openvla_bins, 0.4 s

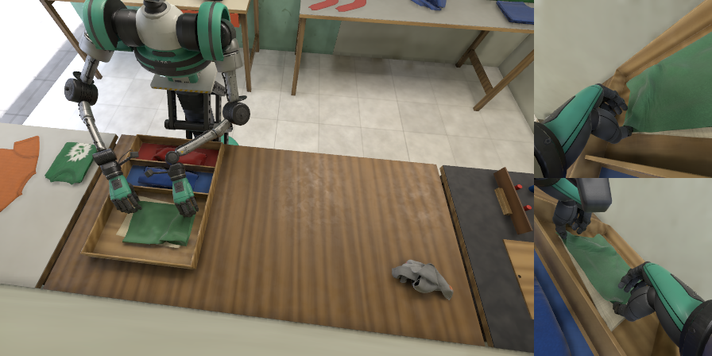R -537 109 989, 19 70 69, 40 59 -70, 28, tips 15 25 124, 21 68 125, 4 69 125, -13 69 121, -27 71 109. L -326 133 980, 17 71 68, -24 -64 73, 29, tips 15 -25 124, 21 -68 125, 4 -68 125, -12 -68 122, -28 -71 109. Base. Camera 962, 1 -48 -88

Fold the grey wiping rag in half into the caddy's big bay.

129 119 122 128 128 128 74 128 128 128 128 128 128 128 128 128 128 128 128 128 128 128 129 117 122 128 128 128 75 128 128 128 128 128 128 128 128 128 128 128 128 128 128 128 128 128 128
